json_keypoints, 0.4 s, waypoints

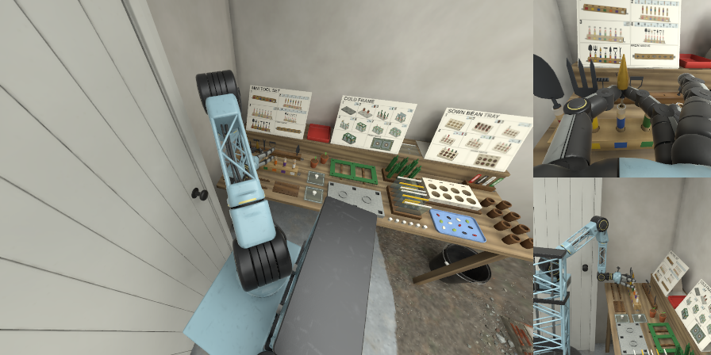R 419 -607 150, 14 -99 -7, -99 -14 -2, 2, tips 0 -13 176, 30 99 174, 0 12 178, -30 100 174. Base. Head -63 49. Camera -24 133 873, 30 -59 -75, -89 -45 0
{"arm": {"points": [401.7, -488.4, 158.3, 429.8, -605.2, 149.8, 408.3, -608.4, 149.3], "thumb": [0.0, -13.4, 175.8], "index": [30.3, 99.1, 174.2], "middle": [0.0, 11.7, 177.9], "ring": [-30.3, 100.2, 173.8]}, "base": [0.0, 0.0, 0.000], "head": [-1.100, 0.851]}

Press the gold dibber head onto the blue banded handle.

{"arm": {"points": [401.7, -488.4, 154.4, 429.0, -605.4, 145.8, 409.2, -608.2, 145.3], "thumb": [0.0, -7.3, 172.8], "index": [30.3, 98.1, 175.2], "middle": [0.0, 1.8, 174.0], "ring": [-30.3, 98.2, 174.8]}, "base": [-0.1, 0.0, 0.000], "head": [-1.098, 0.851]}
